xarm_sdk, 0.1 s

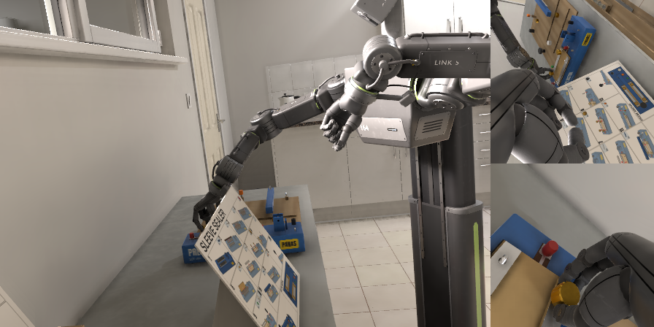R 571 -325 84, 0 1 -100, 83 -55 -1, 17, tips 11 24 104, 20 53 106, 5 53 105, -8 34 50, -18 33 46. L 471 269 368, 57 -2 -82, 34 92 21, 0, tips 15 -31 91, 16 -48 92, 6 -37 62, -8 -34 56, -18 -33 50. Base. Camera 1009 1031 535, -40 -90 -18, -90 42 -13
right.set_servo_cartesian([570.7, -324.9, 84.2, -179.6, -0.7, 56.4])
right.set_gripper_position(179)
right.move_thumb(11.3, 23.8, 104.1)
right.move_index(20.4, 53.3, 105.6)
right.move_middle(5.0, 53.4, 104.6)
right.move_ring(-8.3, 34.0, 50.0)
right.move_little(-17.5, 32.6, 45.6)
left.set_servo_cartesian([470.6, 268.7, 367.8, 165.7, 32.1, 152.1])
left.set_gripper_position(0)
left.move_thumb(14.8, -31.0, 90.7)
left.move_index(16.0, -47.6, 92.0)
left.move_middle(5.6, -36.8, 62.4)
left.move_ring(-8.5, -34.0, 55.5)
left.move_little(-18.3, -33.2, 50.2)
base.move(0.0, 0.0, 0.0)

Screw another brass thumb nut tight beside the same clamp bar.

right.set_servo_cartesian([572.1, -323.9, 84.3, -179.7, -0.1, 71.5])
right.move_thumb(10.2, 23.4, 104.1)
right.move_index(20.2, 54.5, 105.7)
right.move_middle(5.5, 55.0, 104.6)
right.move_ring(-7.5, 34.0, 51.3)
right.move_little(-17.5, 32.6, 46.7)
left.set_servo_cartesian([471.3, 269.0, 367.4, 165.6, 32.2, 152.1])
left.move_thumb(14.8, -31.1, 90.7)
left.move_index(16.0, -47.7, 92.1)
left.move_middle(5.5, -36.8, 62.5)
left.move_ring(-8.5, -34.0, 55.6)
left.move_little(-18.2, -33.2, 50.2)
